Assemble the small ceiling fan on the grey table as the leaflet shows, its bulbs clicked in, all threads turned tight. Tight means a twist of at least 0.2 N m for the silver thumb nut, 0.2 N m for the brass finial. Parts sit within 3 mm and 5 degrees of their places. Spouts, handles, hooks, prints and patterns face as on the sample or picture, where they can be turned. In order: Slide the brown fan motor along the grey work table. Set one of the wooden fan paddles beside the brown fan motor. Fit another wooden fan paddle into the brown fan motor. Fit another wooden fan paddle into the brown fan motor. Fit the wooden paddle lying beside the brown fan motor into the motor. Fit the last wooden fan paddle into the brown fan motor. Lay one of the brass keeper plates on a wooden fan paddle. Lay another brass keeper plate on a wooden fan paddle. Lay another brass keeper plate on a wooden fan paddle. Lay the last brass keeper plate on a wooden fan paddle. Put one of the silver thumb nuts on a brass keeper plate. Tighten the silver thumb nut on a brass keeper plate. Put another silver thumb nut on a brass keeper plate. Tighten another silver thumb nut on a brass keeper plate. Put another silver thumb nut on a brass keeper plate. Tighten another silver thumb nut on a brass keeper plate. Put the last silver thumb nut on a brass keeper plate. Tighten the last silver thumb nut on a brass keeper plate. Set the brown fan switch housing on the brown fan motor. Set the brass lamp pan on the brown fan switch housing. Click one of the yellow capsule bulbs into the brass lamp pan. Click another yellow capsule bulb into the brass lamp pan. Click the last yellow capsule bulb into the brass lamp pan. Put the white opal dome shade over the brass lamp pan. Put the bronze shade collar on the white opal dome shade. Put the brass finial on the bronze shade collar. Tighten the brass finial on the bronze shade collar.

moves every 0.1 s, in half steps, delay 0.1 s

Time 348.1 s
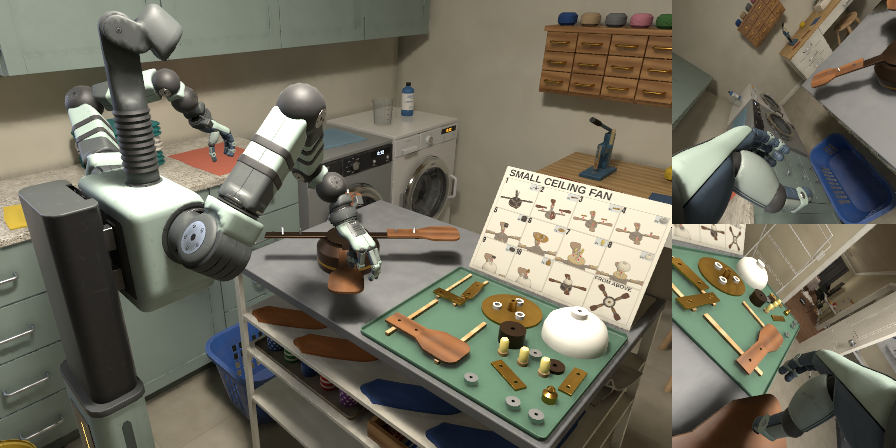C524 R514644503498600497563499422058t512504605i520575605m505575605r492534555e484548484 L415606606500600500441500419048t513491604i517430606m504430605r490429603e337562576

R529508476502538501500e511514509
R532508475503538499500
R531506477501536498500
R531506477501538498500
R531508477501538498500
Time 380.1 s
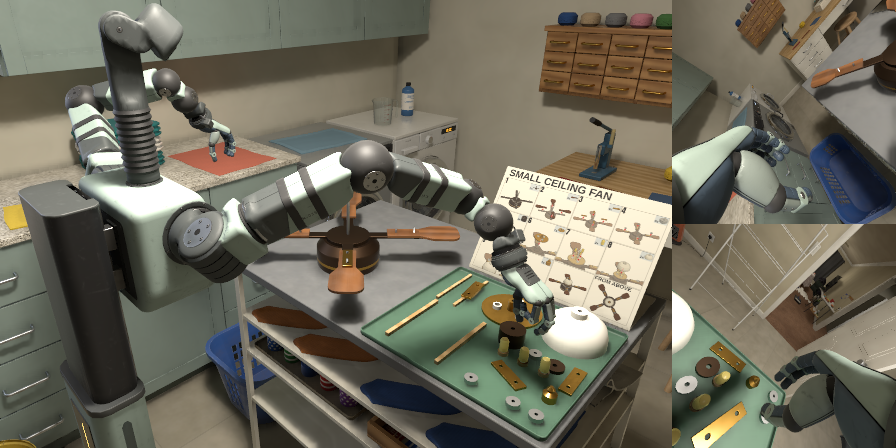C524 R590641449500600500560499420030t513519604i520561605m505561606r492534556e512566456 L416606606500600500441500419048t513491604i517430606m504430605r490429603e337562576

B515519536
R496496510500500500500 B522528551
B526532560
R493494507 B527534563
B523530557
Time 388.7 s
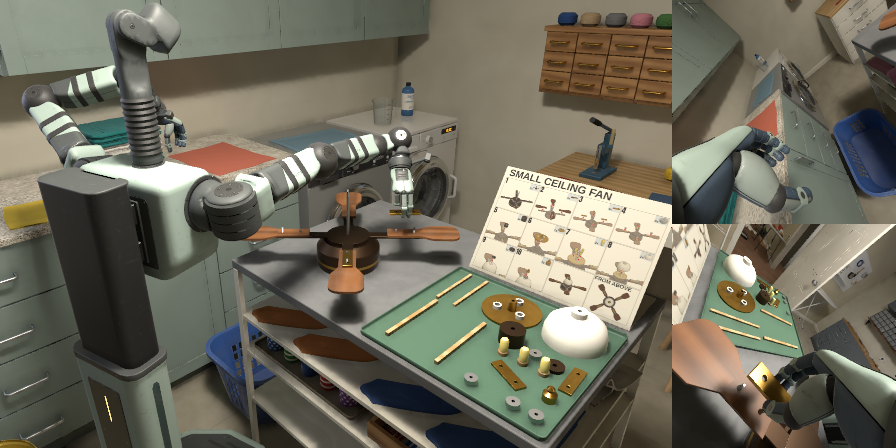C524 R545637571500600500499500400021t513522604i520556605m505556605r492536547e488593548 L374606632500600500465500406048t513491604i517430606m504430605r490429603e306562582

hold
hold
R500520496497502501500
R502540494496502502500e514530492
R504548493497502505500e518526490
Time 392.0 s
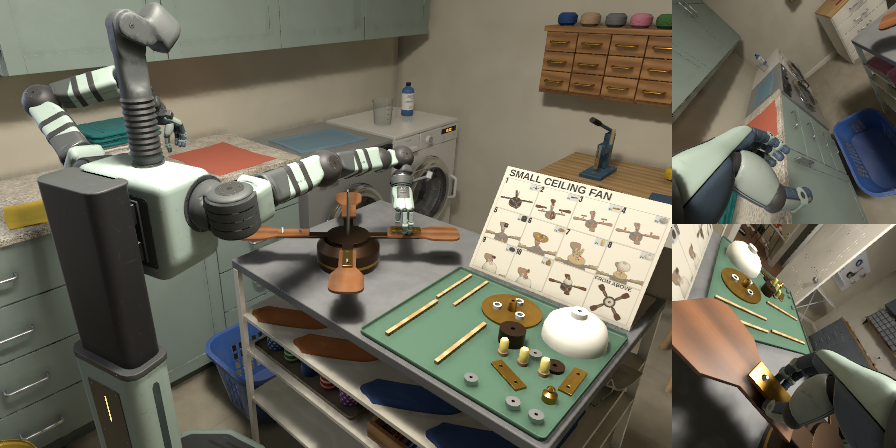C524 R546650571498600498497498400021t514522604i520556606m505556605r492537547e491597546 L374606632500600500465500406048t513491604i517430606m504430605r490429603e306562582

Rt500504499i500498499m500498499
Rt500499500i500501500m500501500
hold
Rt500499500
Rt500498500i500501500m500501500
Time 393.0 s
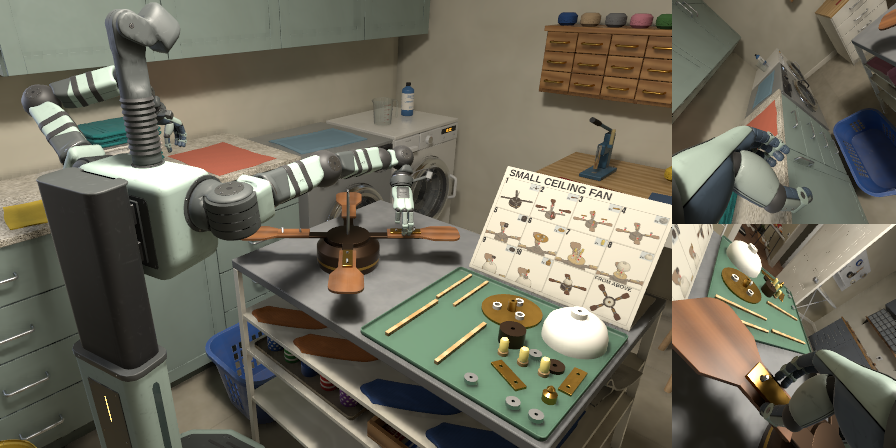C524 R546650571498600498497498400034t513516605i520564606m505562605r492535549e491597546 L374606632500600500465500406048t513491604i517430606m504430605r490429603e306562582

Rt500501500i500499500r500499504
R499498494
R499482494i500499500
R499464494r500500501
R496454495
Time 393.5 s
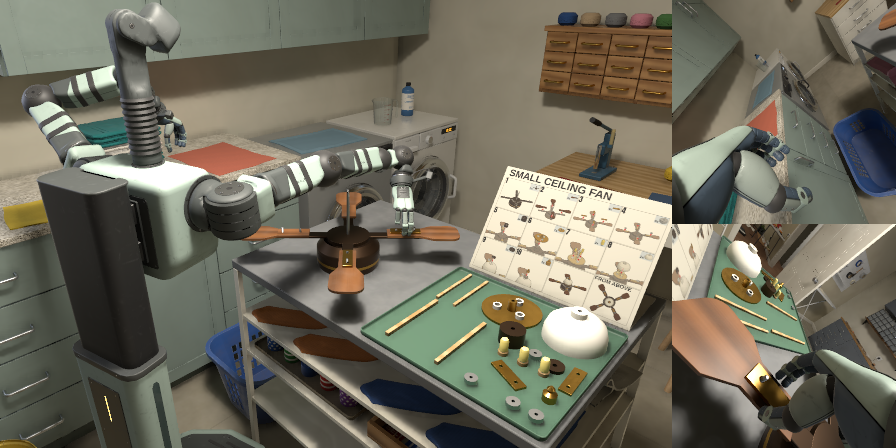C524 R546649571498600498497498400036t513515605i520564606m506563605r492534555e491597547 L374606632500600500465500406048t513491604i517430606m504430605r490429603e306562582

R496458495
R496472495
hold
hold
hold
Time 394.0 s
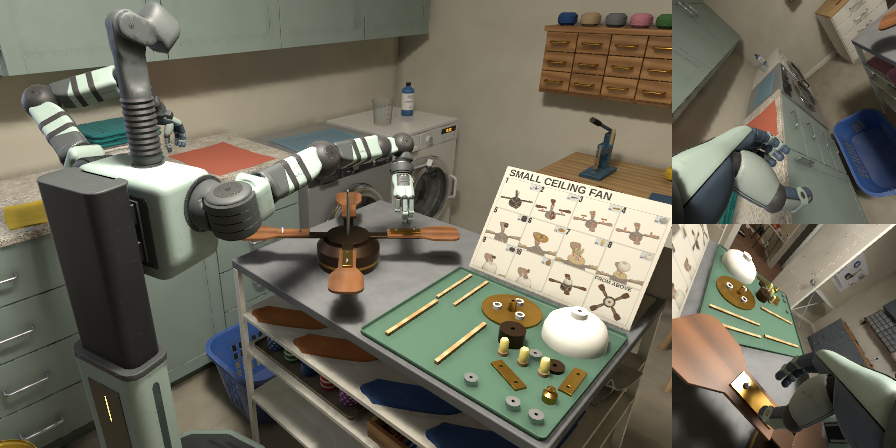C524 R546641571498600498498498400036t513515605i520563605m506563605r492534555e490591547 L374606632500600500465500406048t513491604i517430606m504430605r490429603e306562582

hold
R499500494
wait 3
Ri500502501m500499500
Rt499494501i498508502m499491496
Rt499485501i496517501m499481483
Rt500478499i495521498m499475467
Rt500480498i494518497m500482463
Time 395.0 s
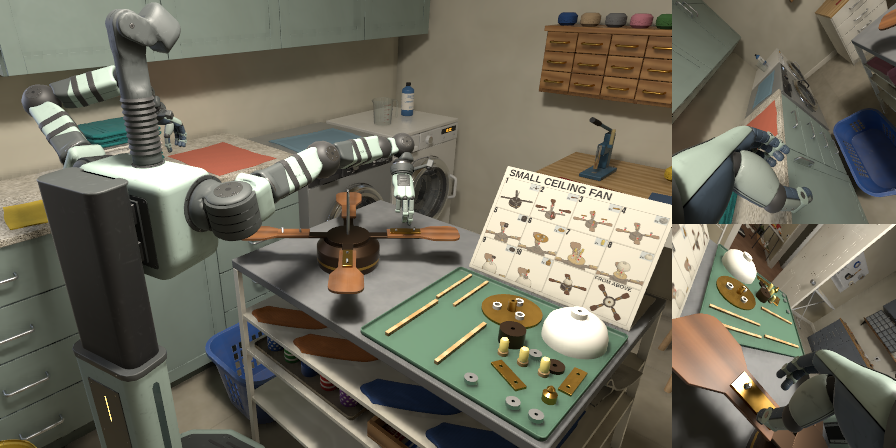C524 R546641571498600498498498400041t512509606i518571607m505554600r492534555e490591547 L374606632500600500465500406048t513491604i517430606m504430605r490429603e306562582

Ri498510497m500493475
Ri498504498m501498491
Ri499501500m501500496
Ri499501500
hold
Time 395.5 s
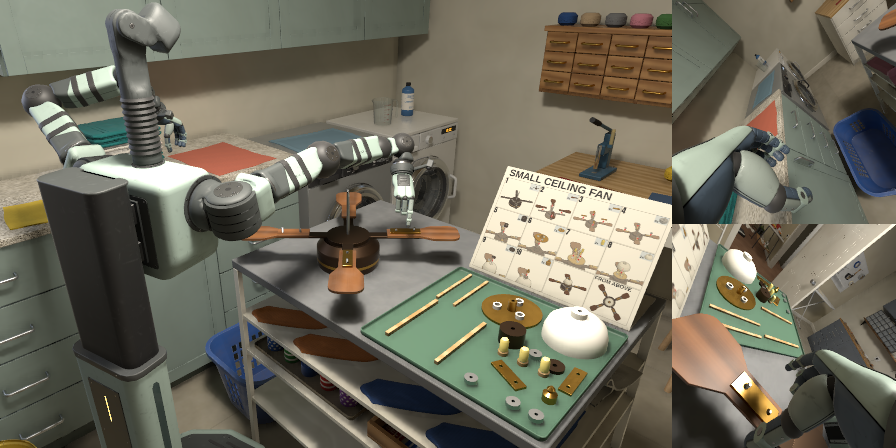C524 R546641571498600498498498400060t512490603i513589604m505536565r492534555e490591547 L374606632500600500465500406048t513491604i517430606m504430605r490429603e306562582

hold
hold
B498498496
B493491484
R500500493 B484482466
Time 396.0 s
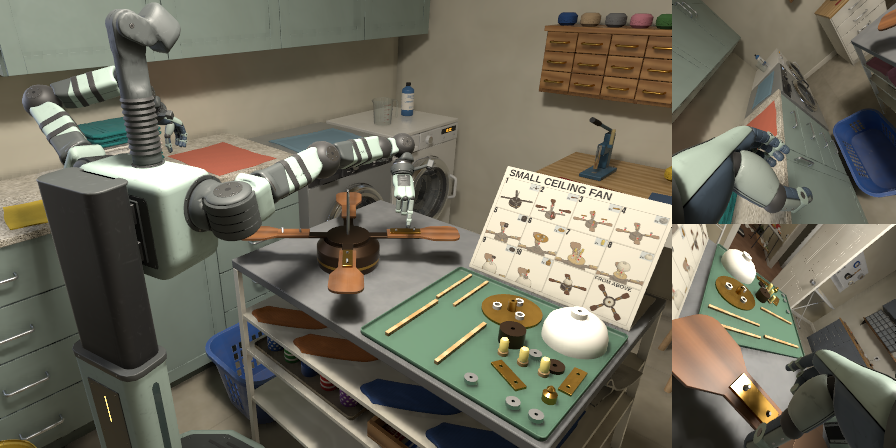C524 R547641569498600498497498400061t512490603i513589604m505537562r492534555e490591546 L375606632500600500464500407048t513491604i517430606m504430605r490429603e307562582

R504502486500502500500 B476474449
B471469439
R500500486502500501500 B470467437
B473470443
B479477456
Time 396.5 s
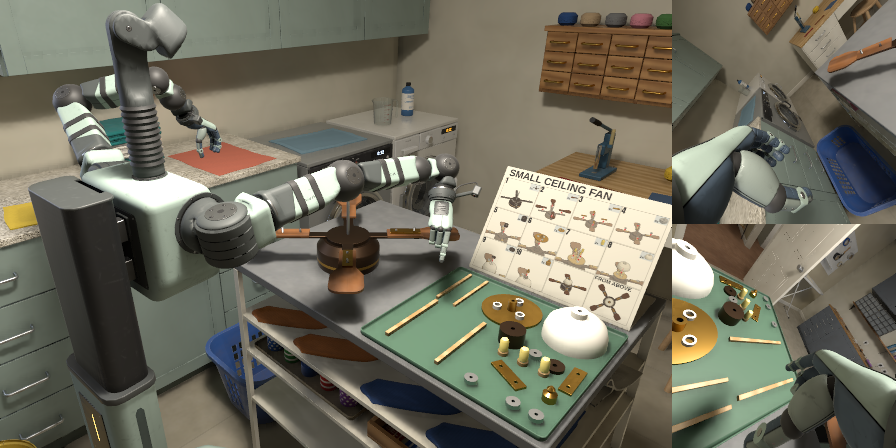C524 R564642517497600499477498403061t512490603i513589604m505537562r492534555e502592510 L407605612500600501447501415048t513491604i517430606m504430605r490429603e328561579

B488487474
hold
hold
R497498505
hold
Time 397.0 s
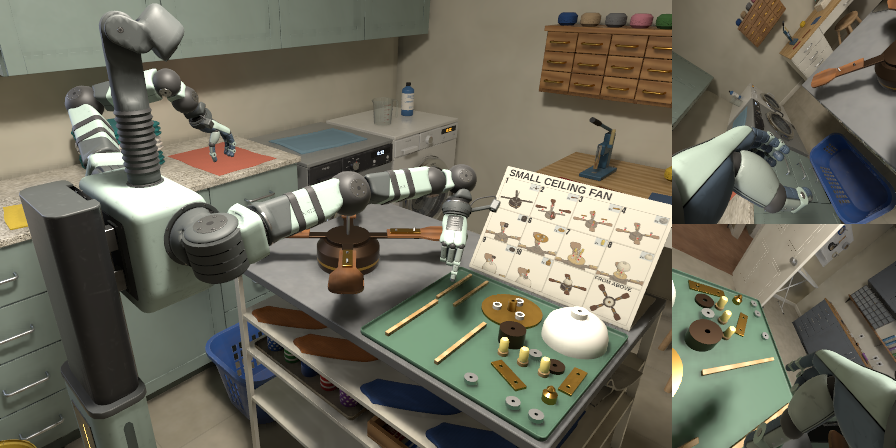C524 R565642501497600498471497404061t512490603i513589604m505537562r492534555e505592492 L416607607500600500442500419048t513491604i517430606m504430605r490429603e338562576

hold
hold
hold
hold
hold
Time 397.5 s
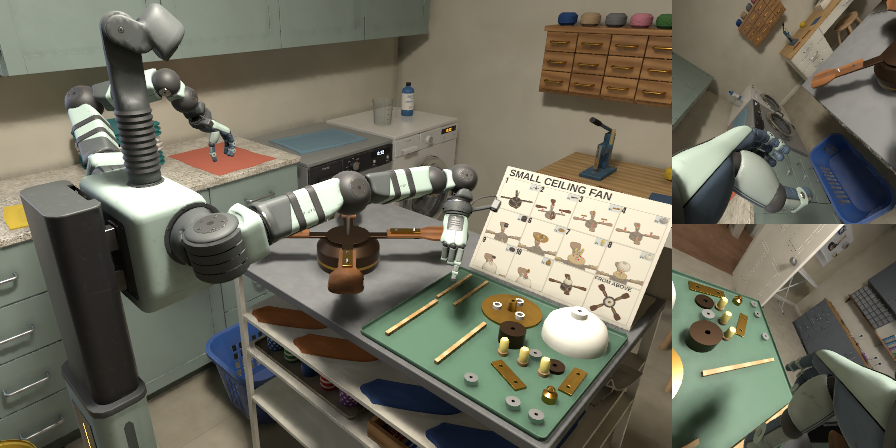C524 R566641501497600498471498404061t512490603i513589604m505537562r492534555e505592492 L416606606500600500441500419048t513491604i517430606m504430605r490429603e337562576

hold
hold
hold
R502504485500486500500t500508500i499497501
R508508472500472500500t500512496i499493501
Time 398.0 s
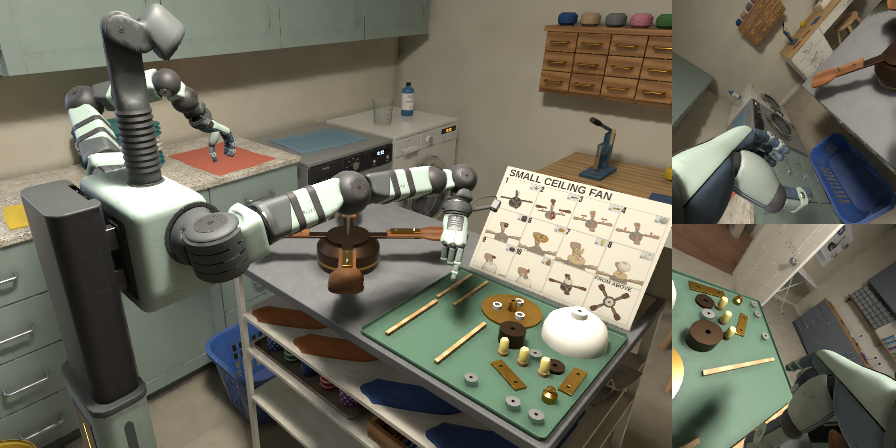C524 R566642501497600498472498404060t512490603i513589604m505537562r492534555e505592492 L416606606500600500441500419048t513491604i517430606m504430605r490429603e337562576

R509508463501464498500t500515491i500490498
R510508461501462498500t500513488i500490493
R510510461500462500500t500511491i500490489
R512512463500462500500t501509495i500491489
R514512464500462500500t501503498i501491493
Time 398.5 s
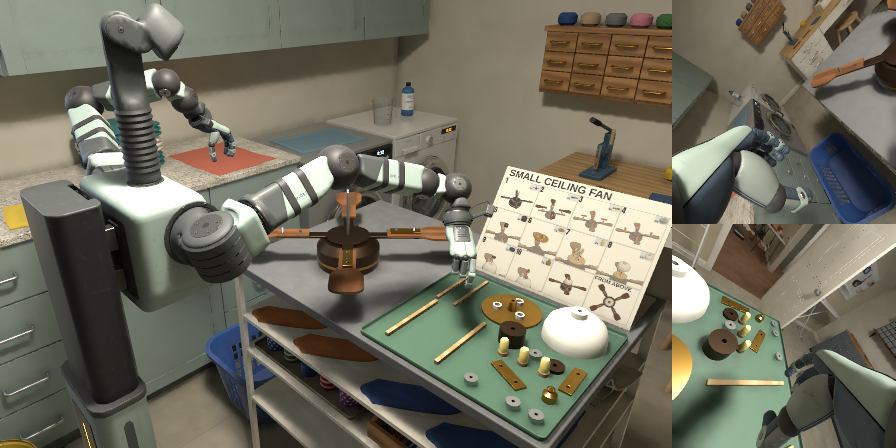C524 R569644492498600498504498400032t512510592i512573597m505537562r492534555e500579495 L416606606500600500441500419048t513491604i517430606m504430605r490429603e337562576

R512512465501462498500i500497496
R512510463501462498500t500501499i500497499
R512510463500462500500t500502500
R512510463500462500500t500505499i500497499m500500499
R512512463501462498500t500501500i500499500m499500500
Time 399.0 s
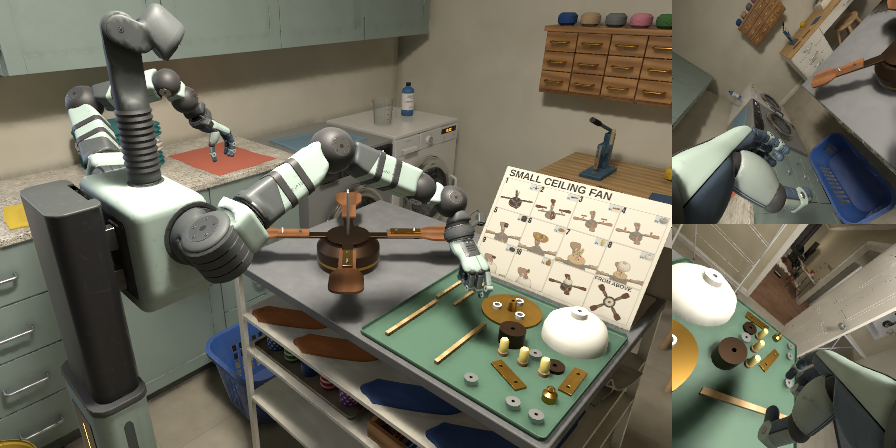C524 R572648483498600498539498408025t513513591i513566591m505537562r492534555e497570493 L416606606500600500441500419048t513491604i517430606m504430605r490429603e338562576

R512512463501464498500i500499500
R511510464500464500500t500503499i500495499m500500499r500500499
R512510465500462500500t500501500i500498500m501500500r500501500
R512510465501462498500t500502500i500497500
R512510463501464498500t501499501i500501501m500500501r500500501
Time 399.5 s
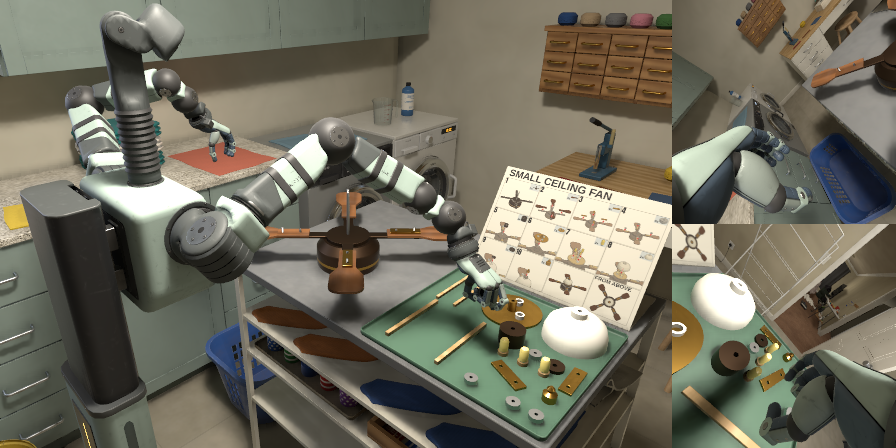C524 R576651474499600498568499426021t513517590i514562591m505537562r492534555e497564489 L416606606500600500441500419048t513491604i517430606m504430605r490429603e338562576

R512510463500464500500
R512512463500462500500t500499500
R512512465500462500500
R511510464500462500500
R511510464502462501500
